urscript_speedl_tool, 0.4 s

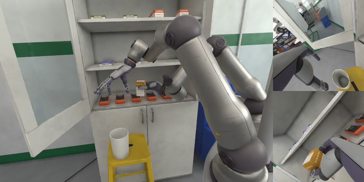R 24 205 805, -96 8 26, 26 0 97, 49, tips 17 15 137, 25 81 138, 5 81 138, -15 81 134. L -105 194 653, -1 100 4, 94 0 33, 106, tips 17 -4 137, 27 -98 138, 5 -170 111, -22 -160 106. Camera 1264, -2 28 96, 100 5 0

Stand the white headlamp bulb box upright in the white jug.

speedl(in_tool([-0.148, -0.144, 0.086, 0.61, 0.00, -0.05]), a=5) # right
rq_move(171) # right
set_thumb([0.000, 0.002, 0.000]) # right
set_index([0.000, 0.000, 0.000]) # right
set_middle([0.000, 0.000, 0.000]) # right
set_ring([0.000, 0.003, 0.001]) # right
speedl(in_tool([0.029, 0.007, 0.070, 0.01, -0.08, 0.00]), a=5) # left
rq_move(0) # left
set_thumb([0.000, 0.000, 0.000]) # left
set_index([0.000, 0.000, 0.000]) # left
set_middle([0.000, 0.000, 0.000]) # left
set_ring([0.000, 0.000, 0.000]) # left
